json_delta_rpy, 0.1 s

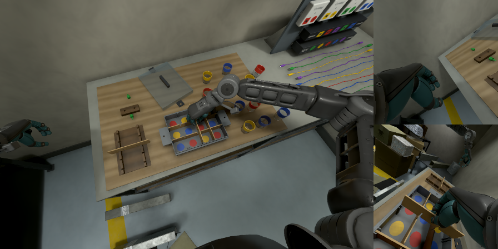R 458 -152 112, 1 5 -100, 2 100 5, 0, tips 15 41 124, 23 54 125, 6 54 125, -11 43 56. L 546 420 200, 0 0 -100, -100 1 0, 27, tips 15 -26 124, 23 -68 125, 6 -68 125, -10 -40 66. Base. Camera 216 -20 697, 38 -14 -91, -33 -94 0

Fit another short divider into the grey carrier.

{"right": {"position": {"x": -1.0, "y": -1.0, "z": -1.2}, "rotation": {"roll": -0.5, "pitch": -1.4, "yaw": 0.5}, "grip": 0.01}, "left": {"grip": 0.29}}
